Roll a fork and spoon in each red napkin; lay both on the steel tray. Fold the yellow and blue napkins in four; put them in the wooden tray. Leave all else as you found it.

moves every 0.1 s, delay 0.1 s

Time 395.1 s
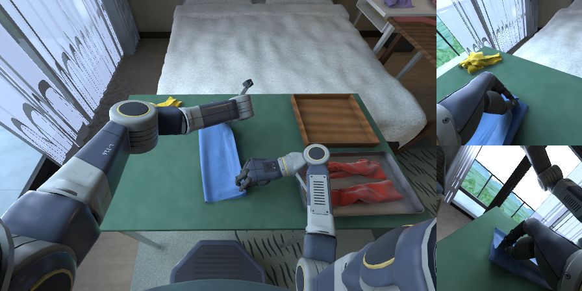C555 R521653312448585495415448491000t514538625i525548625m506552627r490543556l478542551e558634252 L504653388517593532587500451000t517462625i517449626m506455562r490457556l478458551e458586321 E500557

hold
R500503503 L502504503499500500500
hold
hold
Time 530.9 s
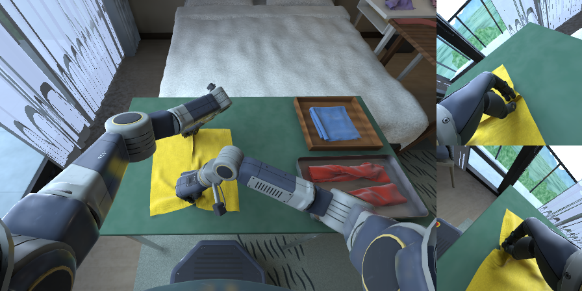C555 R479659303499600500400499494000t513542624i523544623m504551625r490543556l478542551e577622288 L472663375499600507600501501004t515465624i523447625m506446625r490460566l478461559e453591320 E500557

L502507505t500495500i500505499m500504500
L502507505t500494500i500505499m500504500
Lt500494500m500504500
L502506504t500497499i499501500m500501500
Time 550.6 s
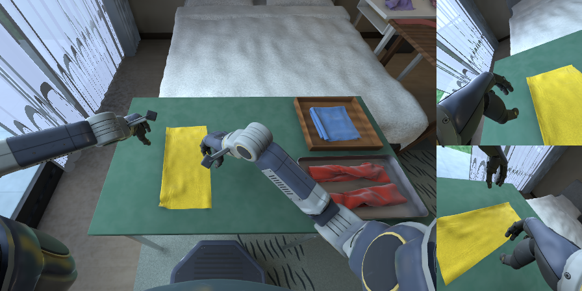C555 R498641333488599494449499586039t515520624i524574626m506574625r490541566l479539559e575627278 L437641351516599507527502404040t515481624i524426625m506426625r490460566l479461559e380567279 E500557

R525503522499518501500 L498502484499518501500
R523502520499516501500 L498501486500516501500
R520502517500514501500 L498501488500514501500
R515503513500510500500 L498502491499511501500
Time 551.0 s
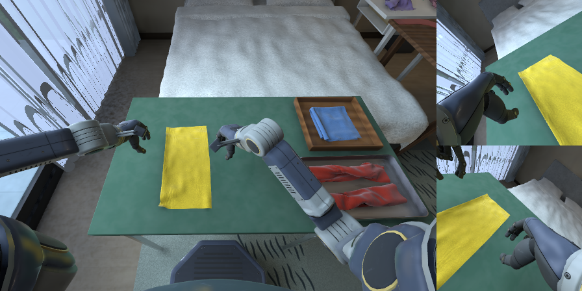C555 R508641341485599497471498596039t515520624i524574626m506574625r490541566l479539559e575628275 L436641344515599503503503400040t515481624i524426625m506426625r490460566l479461559e378558273 E500557

R510502510500507500500 L499502494499508500500
R506502507500504500500
L500502501500501500500
hold
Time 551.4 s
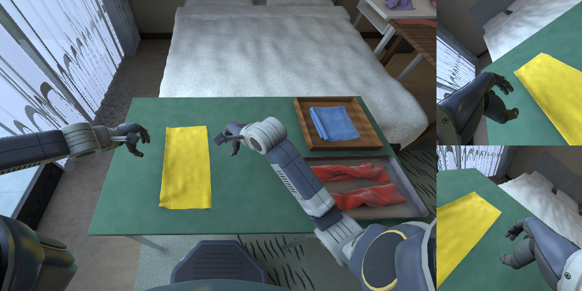C555 R511641344484599498478498598039t515520624i524574626m506574625r490541566l479539559e575629275 L436641342515599502496502400040t515481624i524426625m506426625r490460566l479460559e378555273 E500557

L499501502
L499501502
R496504502 L502504502
R492506502 L506506502
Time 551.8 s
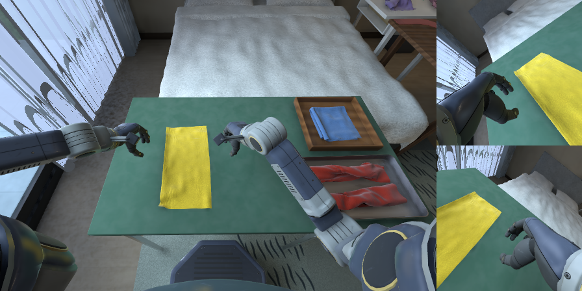C555 R510641344484599498478498598039t515520624i524574626m506574625r490541566l479539559e574629275 L436641342515599502496502400040t515481624i524426625m506426625r490460566l479460559e378555273 E500557

R487508502 L509508502
R484510502500499500500 L511510502499501500500e496510488
R480513502 L514511501e498512491
R478514502 L516513501500501500500
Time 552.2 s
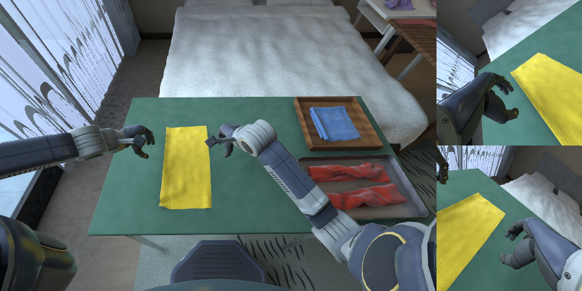C555 R504645344484599498477498597039t515520624i524574626m506574625r490541566l479539559e573628277 L441645342515599501495502400040t515481624i524426625m506426625r490460566l479460559e378560276 E500557

R477514502 L517513501500501500500
R477514501500499500500e494501500 L517513501500501500500
R477514501 L516514501500501500500
R479515502 L515515501
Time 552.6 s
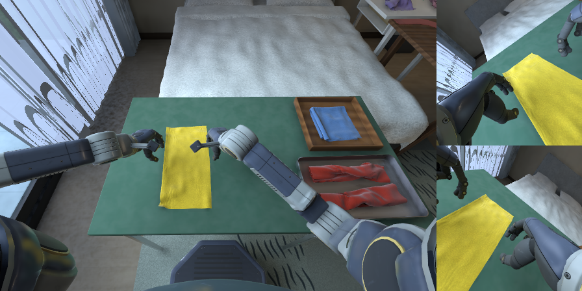C555 R494650343485599498477498597039t515520624i524574626m506574625r490541566l479539559e570627282 L448650341516599501494502400040t515481624i524426625m506426625r490460566l479460559e380570278 E500557

R482517502500499500500 L513517501499501500500
R486519502 L510519502
R490520501 L507520502500501500500
R494520501 L505519501e499515486
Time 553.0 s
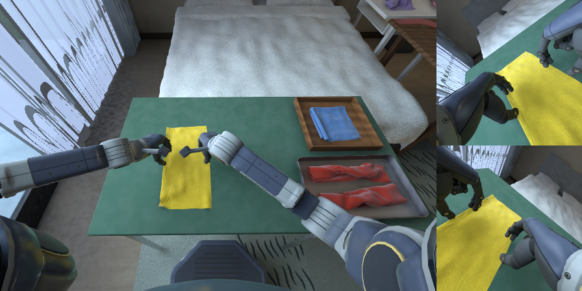C555 R487657343484599498476498597039t515520624i524574626m506574625r490541566l479539559e567627283 L453657341516599501493502400040t515481624i524426625m506426625r490460566l479460559e382579279 E500557

R498517501 L503516501e498511486
R499513501 L502513501
R499508502 L501508501
hold
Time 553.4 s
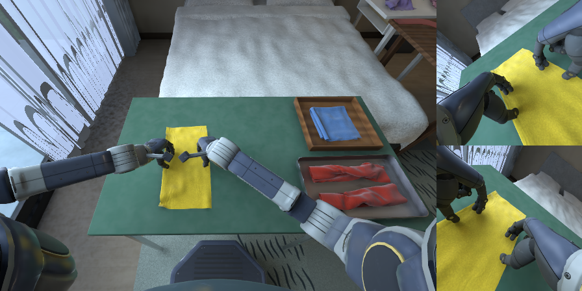C555 R486661343484599498476498597039t515520624i524574626m506574625r490541566l479539559e567628282 L454661341516599501492502400040t515481624i524426625m506426625r490460566l479460559e384582280 E500557

hold
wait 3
L499502501
hold
R500503501
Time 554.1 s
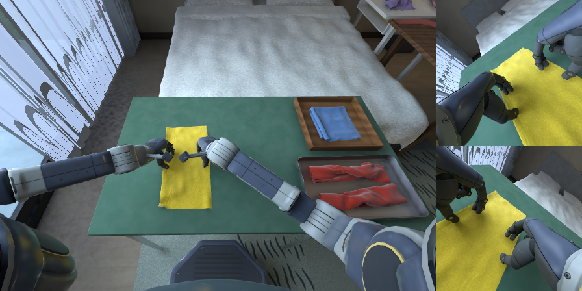C555 R487661343484599498476498597039t515520624i524574626m506574625r490541566l479539559e567628282 L454661341516599501492502400040t515481624i524426625m506426625r490460566l479461559e383582279 E500557

L500502502
hold
R500503502
R500504502 L500504502
R500506502
R500507501
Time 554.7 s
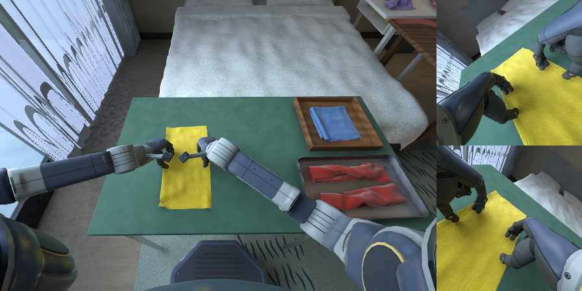C555 R487662343484599498476498597039t515520624i524574626m506574625r490541566l479539559e567628282 L453662341516599501492502400040t515481624i524426625m506426625r490460566l479460559e383582279 E500557

R500507501 L500503501
R500507501 L500504501
R500508501
L501504502
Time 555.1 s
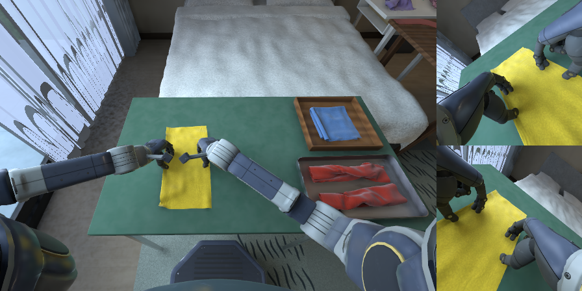C555 R487663344484599499476497597039t515519624i524574626m506574625r490541566l479539559e567628282 L453662341516599501492502400040t515481624i524426625m506426625r490460566l479460559e383583279 E500557

hold
L500504502
hold
Rm500501501
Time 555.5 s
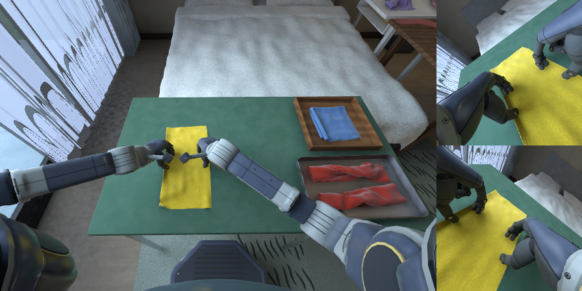C555 R487663344484599499476498597040t515519624i524574626m506574625r490541566l479539559e567628282 L453663342516599501492502400040t515481624i524426625m506426625r490460566l479461559e384583280 E500557

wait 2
Rt500505500i500494500m500496501 Lt500495500i500505500m500505500
L500504502
R500507501t500505500i500494500m500495500 Lt500495500i500505500m500505500
Rt500505500i499494500m500495500 L500505502t500495500i500506500m500505500
Ri500494500m500495500 Lm500505500
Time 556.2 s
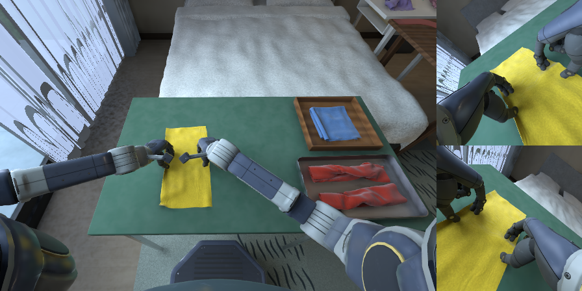C555 R487663344484599499476497597030t515523624i524568626m506570625r490541566l479539559e567628282 L453663342516599501492502400031t515477624i524431625m506431625r490460566l479460559e384583280 E500557

Rt499505500i500494500 Lt500496500i500506500m500505500
Rt499505500i500494500m500496501 Lt499495500i500506500m500505500
R500508501t499505500i500494500m500496501 Li500506500m500505500
Rt499505500i500494500m500496501 Lt499495500i500506500m500505500
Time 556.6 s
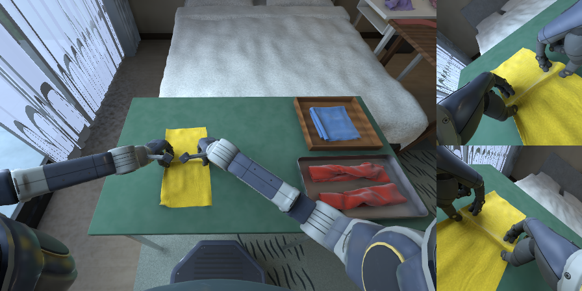C555 R487663344484599499476497597019t515528625i524560626m506564625r490541566l479539559e567628282 L454663342516599501492502400019t515472625i524439626m507437625r490460566l479460559e384583280 E500557

R500507501t500505500i500493500m500496501 Lt500495500i500506500m500505500
Rt500506499i500493499m500495500 Lt500495500i499506500m500505500
Rt500506500i500493499m500495500 Lt500495500i499506500m500505500
R500508500t500505500i500494499m500495500 L499504501t500495500i500506499m500505500
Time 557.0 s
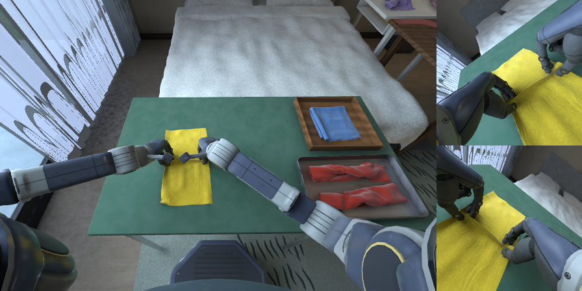C555 R486663344484599499476497597007t516533624i524552626m507559625r490541566l479539559e567628282 L454663342516599501492503400008t515467625i524446626m507442625r490460566l479460559e384583280 E500557

Rt499505500m500501500 Lt500494499i500507498m500505500
Rt500507498i498496499m499497499 L499505501t500493500m499506500
R500508500t500517494i497492497m499492497r500500498l500501498 Lt500497499m499506500
Rt501524490i496488495m499487495r500500497l501500497 Lm499506499
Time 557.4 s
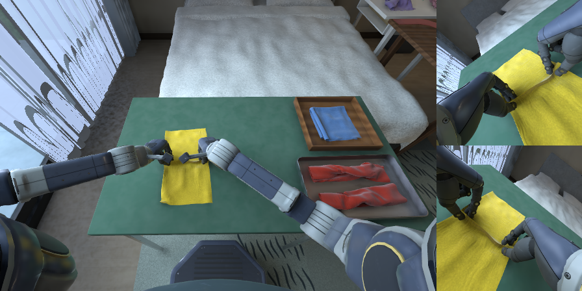C555 R486663344484599499476497597004t516535625i524550626m506559625r490541566l479539559e567628282 L454662342516599502492503400003t516466626i525449626m507446626r490460566l479460559e384583280 E500557

Rt502525490i496488495m499487495l501501497 Lt500494498i498502499m500503498
Rr500500497l501501497 Lt500485496i498505498m500505497r500500499l500500499
Rr500500497 Lt501477492i497508496m499508495r500500497l500500497
Rl500500498 Lt502472489i496512495m499511494
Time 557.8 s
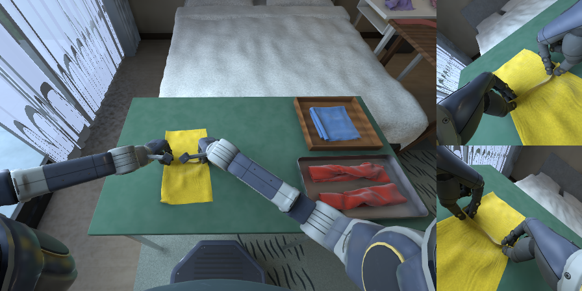C555 R486663344484599499476497597001t516536625i525549625m506556625r490541562l479540555e567628282 L454662342516599501492503400000t516464625i525449626m507448625r490460565l479460559e384583280 E500557

Rr500500497l500500498 Lr500500497
Rl500500498 Lr500500497l501499498
Rr500501497l500501498 Ll501499498
L500505502r500500497l500499498
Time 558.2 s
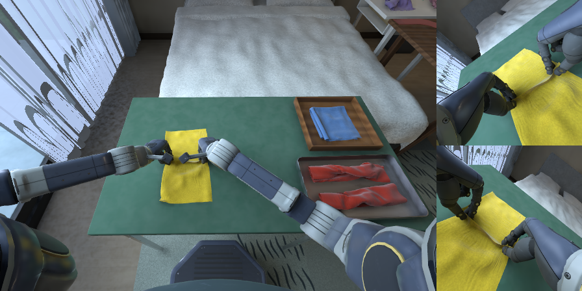C555 R486663344484599499476497597001t516536625i525549625m506556625r490541559l479540553e567628282 L454663342516599501492503400000t517463625i524449626m509449625r490460561l479460556e384583280 E500557

Rr500501498l500501499 L500506502r500500497l500500498
Rl500501499 Ll500500498
R500507501r500501499 Lr500499498l500499498
Lr500499498l500499498
Ri495488495r499501499 L500505501
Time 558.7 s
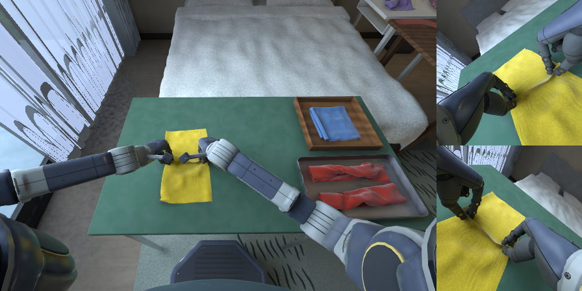C555 R486663344484599499476497597001t516536625i525549625m506556625r490542556l478542551e567628282 L454663342516599501492503400000t517463625i524449626m509449625r490459557l478459552e384583280 E500557

R500508501 Lr499499499
hold
Lr500498499
Ll500500499
R501507501 L500506502
hold
hold
R500508501
L499505501
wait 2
R500506501 L500503502
R501503501 L500501502
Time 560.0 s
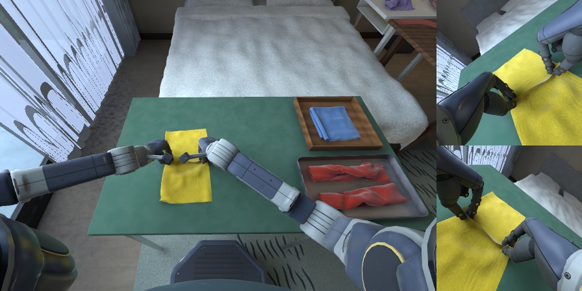C555 R486662344484599499476497597001t515536625i524549625m506556625r489543556l478542551e567628282 L453663342516599501492503400000t517463625i524448626m509449625r490457556l478458551e384583280 E500557

R501500501 L500497502
R500496501 L500493501t500481493i497510496m497507496
R500492501 L499491501t499486496i498507497m497505498
R500490501 L500490501
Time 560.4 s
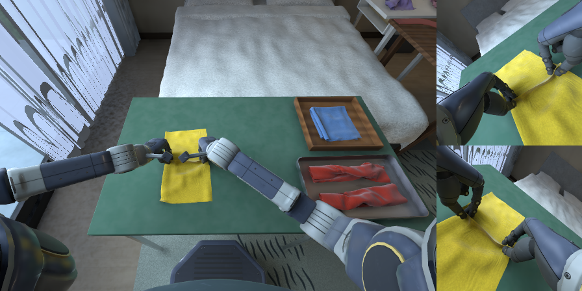C555 R487660343484599498476498597000t515536624i524549625m506554625r489543556l478542551e567628282 L454660341516599501492502400000t516463625i524448626m508448625r490457556l478458551e383581279 E500557

R500489502 L500490501
R500489502 L500489502
R500489501 L500489502
R500490501 L500490502
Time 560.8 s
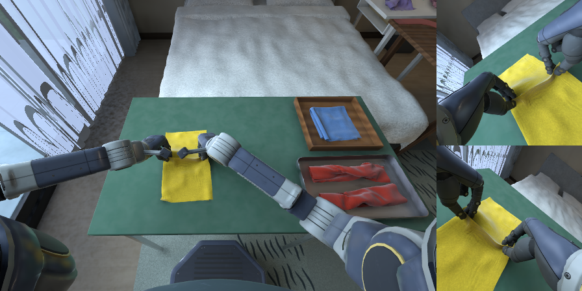C555 R487655343484599498476498597000t515536624i524549625m506554625r489543556l478542551e567627284 L453654341516599501492503400000t516463625i524448626m506447626r490457556l478458551e382576280 E500557

R500491502 L500491501
R500492502 L500492502e494489489
R500495502 L500494502
R500497502 L500497502
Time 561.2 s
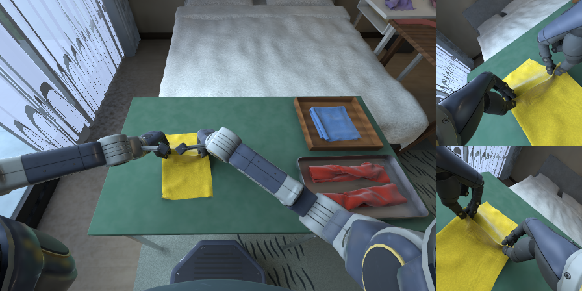C555 R487650343484599498476498597000t515536624i524549625m506554625r489543556l478542551e566626286 L453649341516599501492502400000t516463625i524448626m506447626r490457556l478458551e381572281 E500557

L500499502
hold
hold
hold
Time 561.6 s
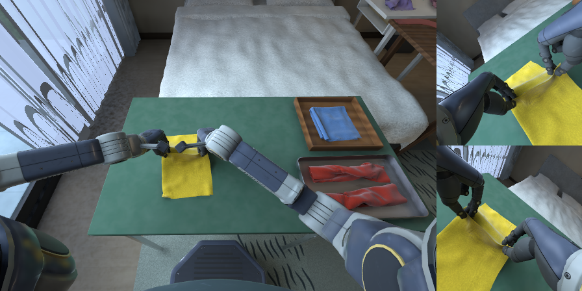C555 R487649343484599498476498597000t515536624i524549625m506554625r489543556l478542551e566626287 L454648341516599501492502400000t516463625i524448626m506447626r490457556l478458551e381572281 E500557

R500498501500500500500 L500499501
R501494501 L500494501
R501489502500501500500 L500489502
R500485502500501501500e501498503 L500485502499500500500
R500480502500501501500 L500481502499500499500
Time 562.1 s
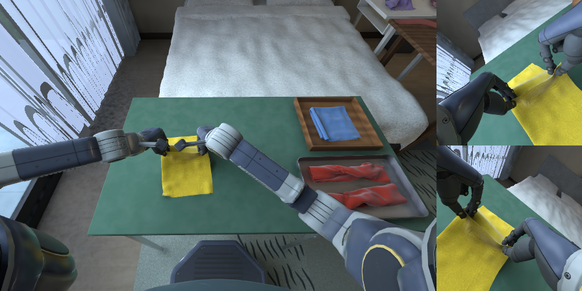C555 R487644343484599499477498597000t515536624i524549625m506554625r489543556l478542551e566624289 L454644341516599501492502400000t516463625i524448626m506447626r490457556l478458551e381567281 E500557

R501478502499501501500 L500479501
R501477501499501501500 L500477501500500499500e492476484
R500476501500501501500e498499501 L500477501e494473484
R500476502500502501500e496494511 L501477502499500499500
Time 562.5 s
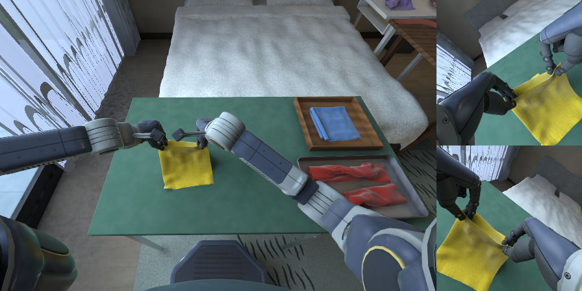C555 R487634343482598498479498598000t515536624i524549625m506554625r489543556l478542551e565622293 L453634341518598501493502400000t516463625i524448626m506447626r490457556l478458551e380558280 E500557

R500477502 L500477502499500499500
R500477502499501501500 L501477502499499499500
R500476502 L500476502500499498500
R501476502500501501500 L500476502500499498500
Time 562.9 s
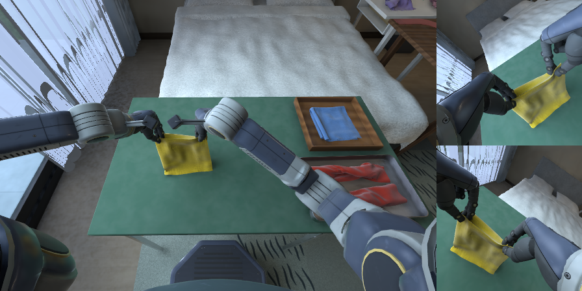C555 R487623343480598498481498598000t515536624i524549625m506554625r489543556l478542551e564617300 L454623341519598500494502400000t516463625i524448626m506447626r490457556l478458551e380548278 E500557

R500477501500501501500 L500476502e495481475
R500479502499501501500 L500479502499499499500e494489475
R500482502499501501500 L500482502e493492475
R501487502 L500486503500499499500e494493477
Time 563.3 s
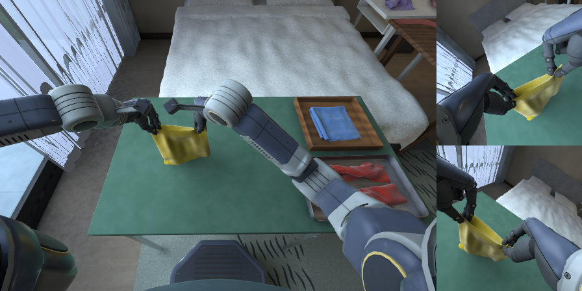C555 R487612343479598498483498598000t515536624i524549625m506554625r489543556l478542551e561613306 L453613341521598500495502400000t516463625i524448626m506447626r490457556l478458551e380544275 E500557

R500492502500500501500 L501491503e494495479
R500496502 L501496502
L501499502
hold
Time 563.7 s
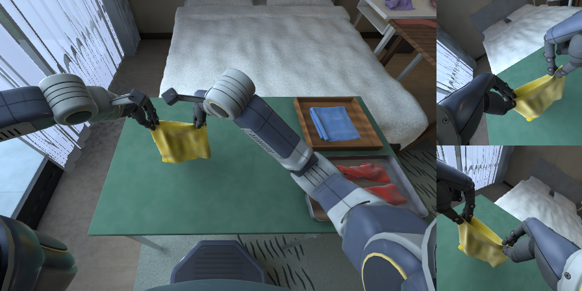C555 R487609343478597499483498599000t515536624i524549625m506554625r489543556l478542551e561612307 L453609341522598501496502400000t516463625i524448626m506447626r490457556l478458551e379544274 E500557

hold
hold
hold
L501500503
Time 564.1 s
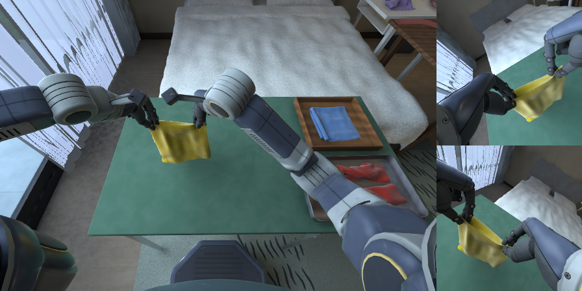C555 R487609343478597499483497599000t515536624i524549625m506554625r489543556l478542551e561612307 L453609341522598501496502400000t516463625i524448626m506447626r490457556l478458551e379544274 E500557

hold
L501500503
hold
hold
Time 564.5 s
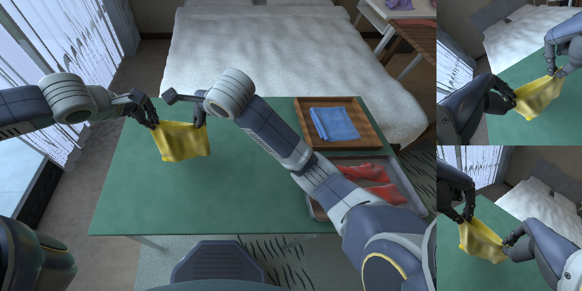C555 R487609343478597499483497599000t515536624i524549625m506554625r489543556l478542551e561612307 L453609341522598501496502400000t516463625i524448626m506447626r490457556l478458551e380544274 E500557

hold
hold
hold
hold
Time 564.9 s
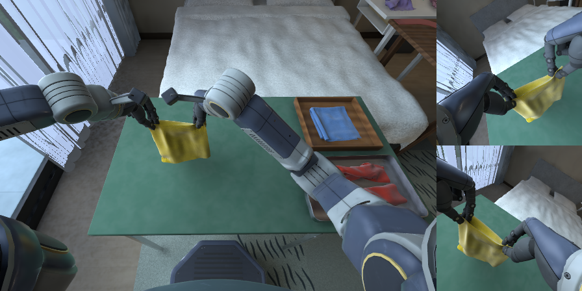C555 R487609343478597499483498599000t515536624i524549625m506554625r489543556l478542551e561612307 L453609341522598501496502400000t516463625i524448626m506447626r490457556l478458551e380544274 E500557

hold
hold
hold
hold
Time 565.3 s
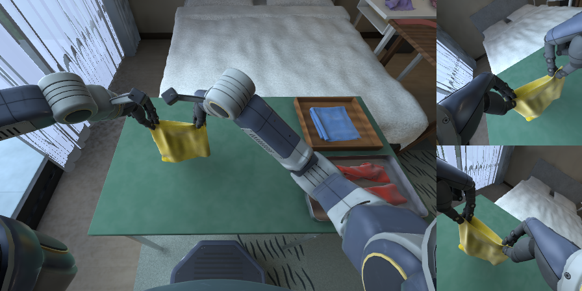C555 R487609343478597499483498599000t515536624i524549625m506554625r489543556l478542551e561612307 L453609341522598501496502400000t516463625i524448626m506447626r490457556l478458551e380544274 E500557

hold
hold
hold
hold
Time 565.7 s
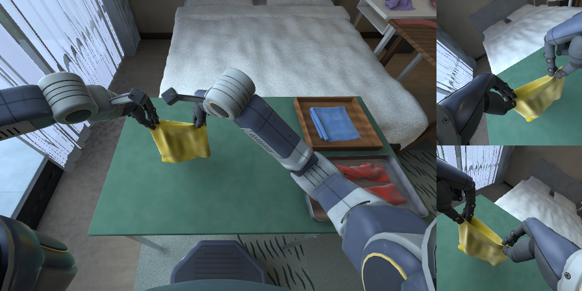C555 R487609343478597499483497599000t515536624i524549625m506554625r489543556l478542551e561612307 L453609341522598501496502400000t516463625i524448626m506447626r490457556l478458551e380544274 E500557

hold
hold
hold
hold
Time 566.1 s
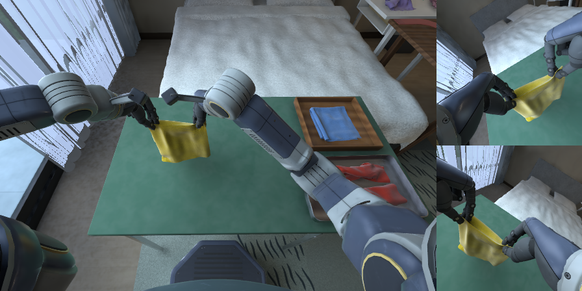C555 R487609343478597499483497599000t515536624i524549625m506554625r489543556l478542551e561612307 L453609341522598501496502400000t516463625i524448626m506447626r490457556l478458551e380544274 E500557

hold
hold
hold
R506501502 L506501502
R512500502 L513500502500499499500
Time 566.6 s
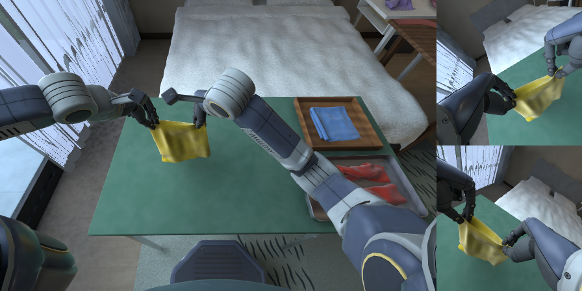C555 R487609343478597499483497599000t515536624i524549625m506554625r489543556l478542551e562612306 L454609341522598501496502400000t516463625i524448626m506447626r490457556l478458551e380544275 E500557

R519500502500499500500 L520499501
R525500502500498501500 L525499501500498500500
R530500502500498501500e518506490 L530499500501498500500e505509515
R533499502500498500500 L534498500501498500500e508511521
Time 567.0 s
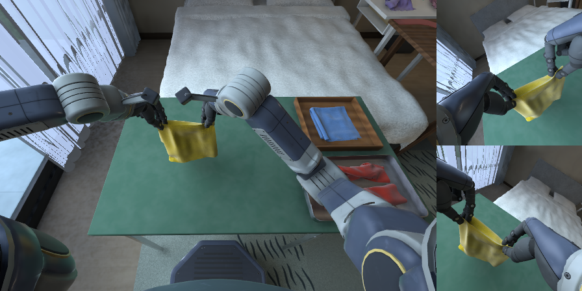C555 R496608343477597499482497598000t515536624i524549625m506554625r489543556l478542551e568615302 L463608341522597502498502400000t516463625i524448626m506447626r490457556l478458551e383548284 E500557

R534499502500498500500 L535498500500497499500
R534499502500498500500 L535498500500497499500
R534499502500497500500 L535499499
R534499502 L536499499500498500500e525493530
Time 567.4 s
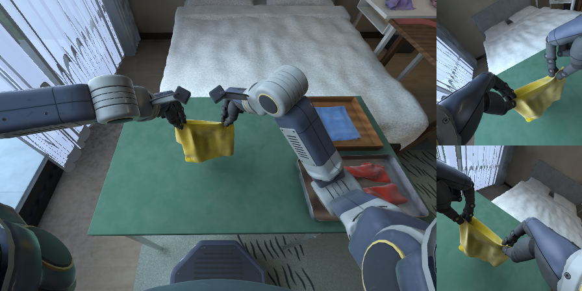C555 R510607344477597498479496598000t515536624i524549625m506554625r489543556l478542551e576617296 L477607340523597503502503400000t516463625i524448626m506447626r490457556l478458551e392550299 E500557

R534499502500498500500 L536498500501497499500e531492530
R535499502500498500500 L535498500501497499500e533492528
R534499502500498500500 L535499499500498500500e535494527
R534499503500498500500 L535499499500498500500e538493525
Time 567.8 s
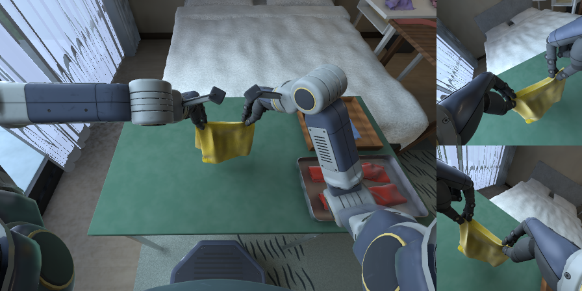C555 R525606344476597498476496597000t515536624i524549625m506554625r489543556l478542551e581619290 L492606339524597505505504400000t516463625i524448626m506447626r490457556l478458551e405550312 E500557

R534499503499497500500 L535499499500498499500e540493522
R534499502499497501500 L535499499500498499500e542491519
R533499502500498501500 L535500498500497499500
R533501501500498500500 L535501497500497500500
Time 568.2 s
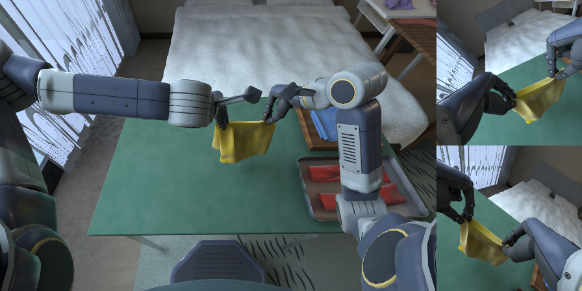C555 R540605344475597497472496596000t515536624i524549625m506554625r489543556l478542551e586620285 L507604338524597506509504400000t516463625i524448626m506447626r490457556l478458551e422549321 E500557

R534501501500498500500 L535501497500498500500
R534501501500498500500 L535502498500498500500e546494510
R533501501500498500500 L535502498500498499500e545493507
R533501501500498501500 L535501497500497499500e547495504
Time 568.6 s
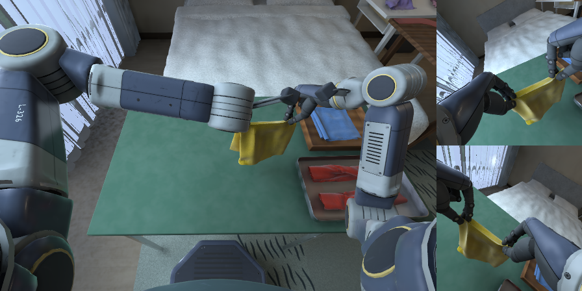C555 R555605344476597497469496595000t515536624i524549625m506554625r489543556l478542551e589620281 L523605337524597508513505401000t516462625i524448626m506447626r490457556l478458551e439550325 E500557

R533501501500498501500e515498485 L534501497500497500500e546496502
R533501502500498500500e521494482 L535501497500498500500e545496499
R533501502500497500500e522492481 L534502498500498499500e544497497
R533500501e521491480 L534502498500498499500e543497494
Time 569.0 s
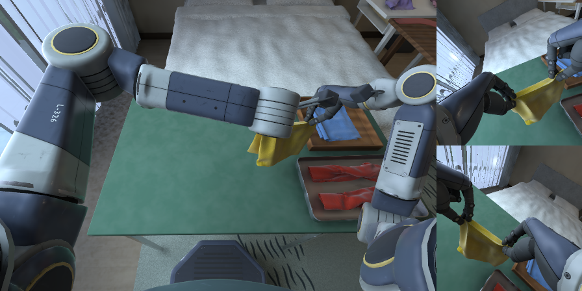C555 R570605344475597496466495594000t515536624i524549625m506554625r489543556l478542551e597616277 L538605335524597509516505401000t516462625i524448626m506448626r490457556l478458551e455551326 E500557

R533500501500498500500e517493482 L534502497500497500500e544497492
R533501501500498500500e514494485 L534502497500497500500e544497490
R533501501500498501500e517492482 L534501497500498499500e542497488
R532501501500498501500e517490481 L534501498500498499500e540497486
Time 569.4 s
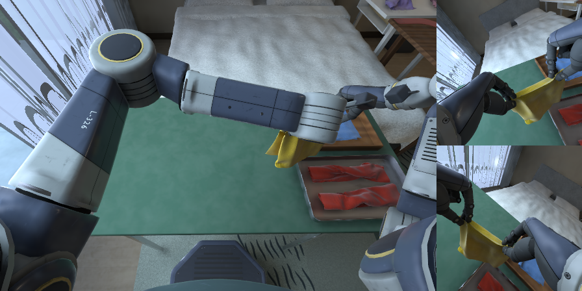C555 R584605343475597495463495593000t515536624i524549625m506554625r489543556l478542551e604612273 L553605334524597510520505402000t516462625i524448626m506448626r490457556l478458551e471552323 E500557

R529500501500498500500 L530501498500498499500
R525501501500498500500 L526501498500498499500
R519501501 L520501499
R513501502500499500500 L513501500500499500500
